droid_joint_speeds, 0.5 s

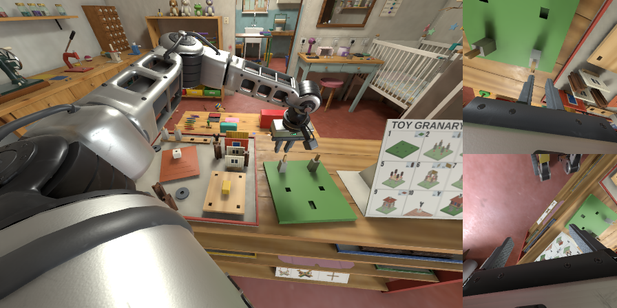R joints 152 47 -119 108 -47 98 -127, 343 -212 385, 0 0 -100, 0 100 0, 110. L joints 103 36 -113 91 -93 76 -79, 519 208 125, 16 16 -97, -71 70 0, 23. Torso joints 382. Base. Head 43 43. Camera 100 57 480, 53 50 -68, 69 -73 0

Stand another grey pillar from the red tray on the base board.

[0.00, 0.00, 0.00, -0.01, 0.00, 0.01, 0.00, 0.00, 0.21, 0.68, -0.19, 0.39, -0.18, -0.04, -0.33, 0.67, -0.003, 0.000, 0.000, 0.000, 0.00, 0.00]
